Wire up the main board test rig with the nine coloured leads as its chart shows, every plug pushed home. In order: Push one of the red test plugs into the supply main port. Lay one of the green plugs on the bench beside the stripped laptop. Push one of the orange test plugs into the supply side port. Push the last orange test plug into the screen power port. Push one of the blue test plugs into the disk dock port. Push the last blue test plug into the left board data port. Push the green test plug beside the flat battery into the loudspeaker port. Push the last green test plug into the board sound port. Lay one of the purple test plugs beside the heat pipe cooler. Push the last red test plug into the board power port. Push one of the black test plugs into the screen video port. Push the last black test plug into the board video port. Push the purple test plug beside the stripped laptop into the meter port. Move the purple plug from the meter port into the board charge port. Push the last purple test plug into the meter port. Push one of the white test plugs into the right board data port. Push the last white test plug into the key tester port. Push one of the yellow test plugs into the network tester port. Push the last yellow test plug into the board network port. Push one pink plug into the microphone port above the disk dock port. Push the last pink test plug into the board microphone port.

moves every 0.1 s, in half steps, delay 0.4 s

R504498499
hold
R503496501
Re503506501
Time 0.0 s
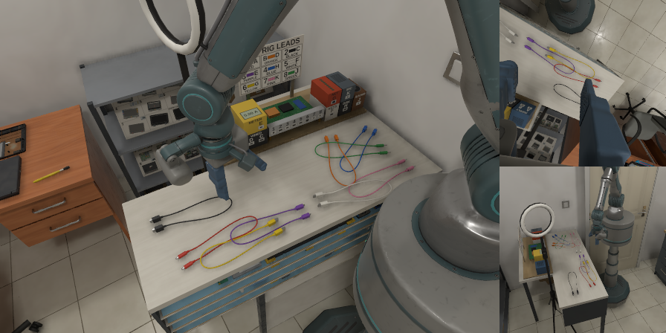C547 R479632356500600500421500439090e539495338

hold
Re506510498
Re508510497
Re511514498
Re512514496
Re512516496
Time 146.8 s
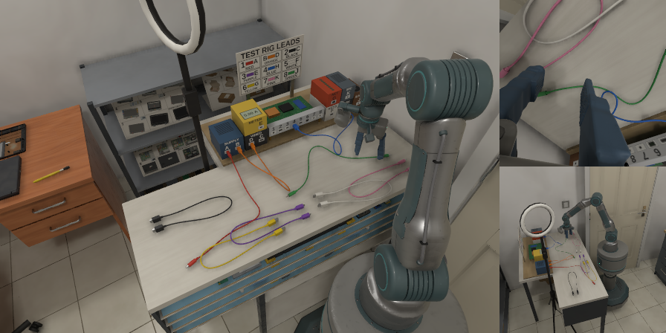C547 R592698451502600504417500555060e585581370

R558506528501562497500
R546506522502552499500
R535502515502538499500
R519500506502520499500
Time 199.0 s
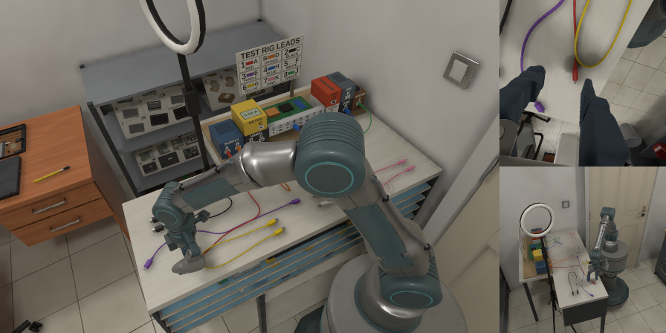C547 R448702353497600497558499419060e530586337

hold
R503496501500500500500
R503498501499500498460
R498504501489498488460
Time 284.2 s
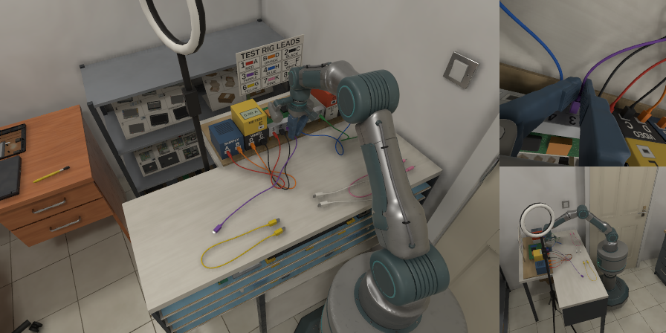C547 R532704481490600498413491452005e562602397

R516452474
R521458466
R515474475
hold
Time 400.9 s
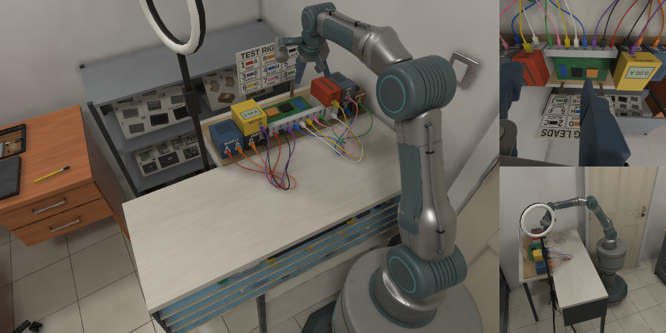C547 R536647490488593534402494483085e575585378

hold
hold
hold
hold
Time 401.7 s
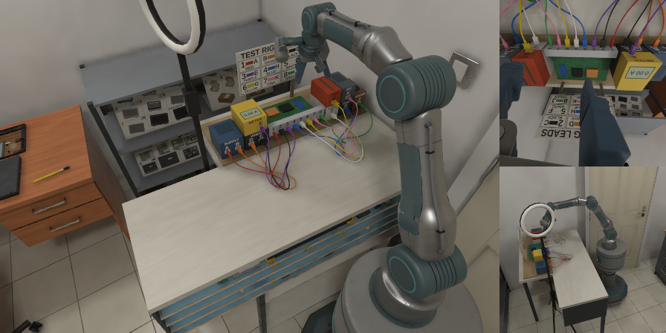C547 R536647490488593534402494483085e575585378

done
